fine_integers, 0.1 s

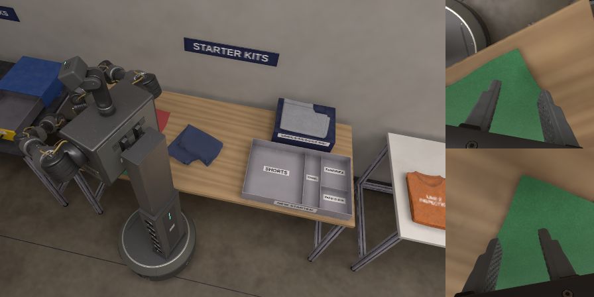R 540 -164 89, 0 0 -100, -59 -81 0, 44. L 490 7 89, 0 -1 -100, 94 -34 0, 44. Base. Camera -756 520 1681, 27 -52 -81, -85 -52 5
53991,-16431,8904,-29849,9793,49,4380,48968,715,8893,25634,18077,-74,4403,0,0,0

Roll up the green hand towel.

54924,-16468,7438,-28124,13988,42,4380,49444,-77,7434,22214,22158,-59,4403,4,0,-1
